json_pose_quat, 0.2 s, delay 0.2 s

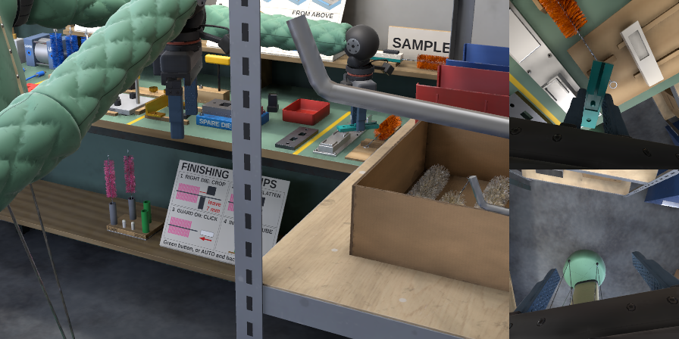R 586 -259 304, 0 0 -100, 0 -100 0, 110. L 887 430 64, 0 0 -100, 35 -94 0, 25. Base. Camera 839 -1480 726, -10 92 -38, 99 11 -1
{"right": {"position": [0.586, -0.259, 0.304], "rotation": [0.000, 1.000, 0.000, -0.001], "gripper": 0.110}, "left": {"position": [0.887, 0.430, 0.064], "rotation": [0.002, 0.984, 0.180, 0.001], "gripper": 0.025}, "base": [0.000, 0.000, 0.000]}

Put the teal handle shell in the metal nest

{"right": {"rotation": [0.001, 1.000, 0.000, 0.000]}, "left": {"position": [0.849, 0.443, 0.061], "rotation": [0.000, 0.868, 0.497, 0.000], "gripper": 0.000}}
